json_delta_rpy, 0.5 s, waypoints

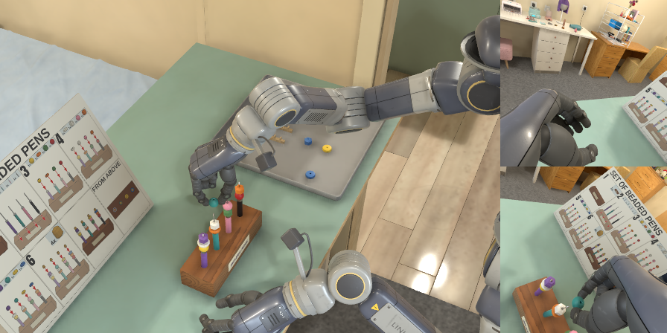R 565 -37 187, 0 0 -100, 97 24 0, 5, tips 16 32 124, 16 60 126, 7 44 67, -10 41 60, -22 41 55. L 526 191 160, 73 -37 -57, -45 -89 0, 25, tips 15 -27 124, 21 -66 125, 4 -67 125, -12 -67 122, -27 -69 109. Base. Camera 393 808 1111, 9 -71 -70, -99 -12 0

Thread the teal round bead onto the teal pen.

{"right": {"position": {"x": 1.8, "y": -1.8, "z": -12.0}, "rotation": {"roll": 0.5, "pitch": 4.7, "yaw": 0.4}, "grip": 0.00, "thumb": {"thumb_x": 0.2, "thumb_y": 6.1, "thumb_z": -1.8}, "index": {"index_x": 1.2, "index_y": -5.7, "index_z": -2.2}, "middle": {"middle_x": -0.1, "middle_y": -0.1, "middle_z": -0.2}, "ring": {"ring_x": 0.3, "ring_y": -0.1, "ring_z": 0.3}, "little": {"little_x": 0.6, "little_y": -0.9, "little_z": 0.6}}, "left": {"rotation": {"roll": 0.1, "pitch": 0.0, "yaw": 0.0}, "thumb": {"thumb_x": 0.1, "thumb_y": 0.2, "thumb_z": 0.0}, "index": {"index_x": 0.0, "index_y": -0.6, "index_z": 0.2}, "middle": {"middle_x": 0.0, "middle_y": 0.1, "middle_z": -0.4}, "ring": {"ring_x": 0.0, "ring_y": -0.2, "ring_z": 0.0}, "little": {"little_x": 0.1, "little_y": -0.1, "little_z": 0.0}}, "base": {"forward": -0.1, "left": -0.1, "turn_left": 0.0}}
